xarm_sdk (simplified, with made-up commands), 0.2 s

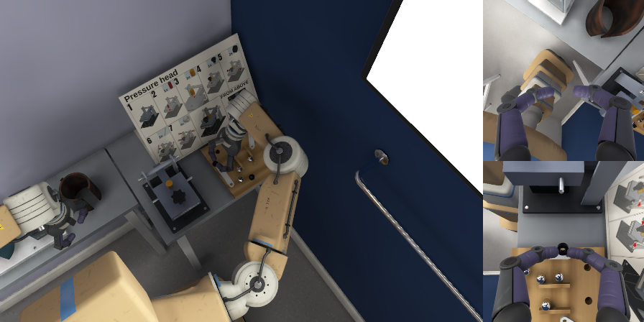R 446 -350 892, -7 50 -86, 99 13 0, 12, tips 0 -15 130, 0 13 131. L 367 74 1025, 0 0 -100, 70 -71 0, 27, tips 0 22 130, 0 -21 131. Base. Camera -68 -207 2080, 37 -17 -91, -42 -91 0
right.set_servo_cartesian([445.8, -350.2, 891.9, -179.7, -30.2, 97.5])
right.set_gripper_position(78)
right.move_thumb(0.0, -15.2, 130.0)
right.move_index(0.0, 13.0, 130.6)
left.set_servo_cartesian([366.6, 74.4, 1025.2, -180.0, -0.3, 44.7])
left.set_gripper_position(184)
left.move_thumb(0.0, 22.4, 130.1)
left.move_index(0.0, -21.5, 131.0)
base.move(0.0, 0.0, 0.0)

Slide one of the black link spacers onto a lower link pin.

right.set_servo_cartesian([450.0, -312.6, 892.4, -179.4, -52.8, 99.8])
right.set_gripper_position(0)
right.move_thumb(0.0, -9.9, 127.1)
right.move_index(0.0, 4.5, 126.1)
left.set_servo_cartesian([367.1, 74.9, 1025.0, -180.0, -0.2, 44.7])
left.set_gripper_position(185)
left.move_thumb(0.0, 22.2, 130.1)
left.move_index(0.0, -21.2, 130.9)
base.move(-0.1, 0.0, 0.0)
